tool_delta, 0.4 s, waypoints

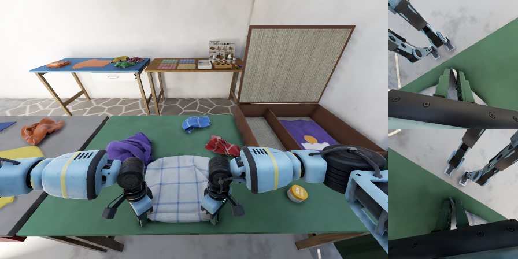R 76 549 139, 0 94 -35, -70 -25 -67, 10. L -188 552 136, 1 94 -35, -71 25 66, 16. Base. Head 0 41. Camera 1375, 0 66 75, 100 0 0

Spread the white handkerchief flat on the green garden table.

R509500502500500500534 L508500502500500499529 E500500
